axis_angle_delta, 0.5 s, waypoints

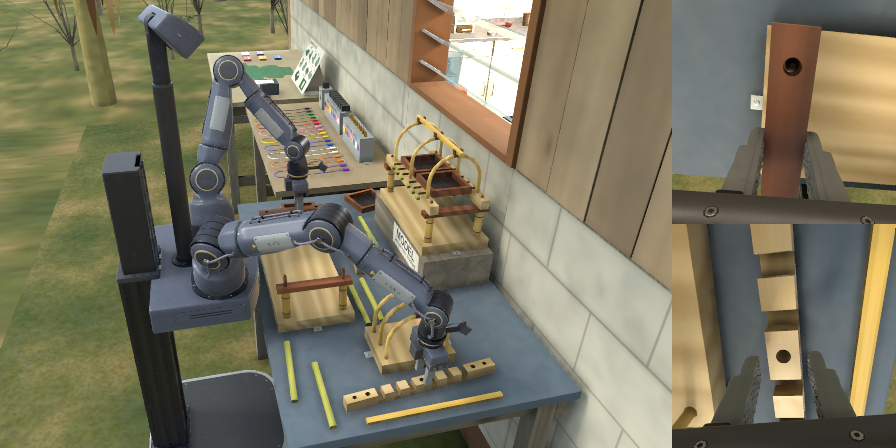R 536 -513 57, -1 10 -99, 9 -99 -11, 37. L 350 189 185, 0 0 -100, 0 -100 0, 29. Base. Camera 53 -1481 1093, 22 84 -50, 97 -24 1

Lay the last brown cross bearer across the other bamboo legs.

right position: 0.0 0.0 0.0
left position: 0.0 0.0 -1.3; rotation: -0.57 0.39 0.72 0.1; gripper: 0.0
base: 0.0 0.0 0.0
